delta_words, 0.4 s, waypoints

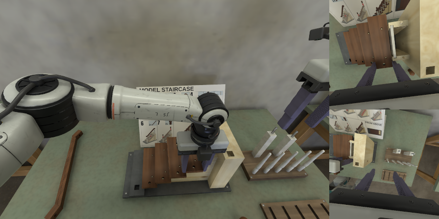R 352 285 266, 0 100 0, 100 0 8, 68. L 99 474 237, 0 100 0, 100 0 6, 58. Base. Head -5 42. Camera 1363, 0 67 74, 100 0 0

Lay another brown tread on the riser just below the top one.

R right 0 L down 1 tipaway 0 open 15
